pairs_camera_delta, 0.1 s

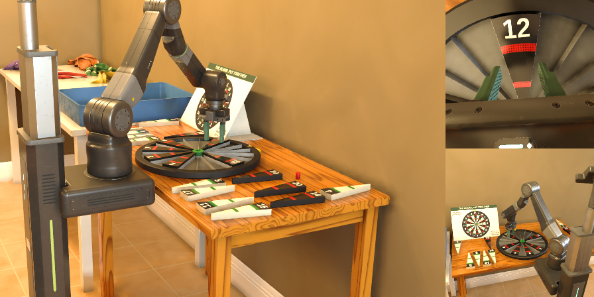R -33 -40 2486, -2 96 27, 90 14 -42, 54. Base. Camera 700, 2 -96 -28

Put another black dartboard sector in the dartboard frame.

position x=-11 y=-21 z=+12 rotation rx=+0.2 ry=+3.4 rz=+1.0 | base forward=+0 left=+0 turn_left=+0.0
